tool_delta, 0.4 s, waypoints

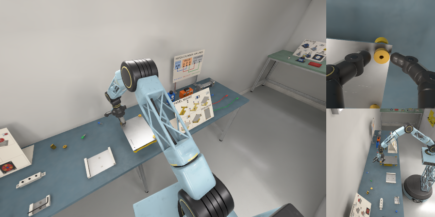R -343 807 715, 0 100 0, -58 0 82, 32, tips 0 -29 176, 30 123 158, 0 27 178, -30 124 158. Base. Camera 928, 0 67 74, 100 0 0

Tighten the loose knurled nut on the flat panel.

R502500500499500407501t500500499i500501499m500500500r500501500
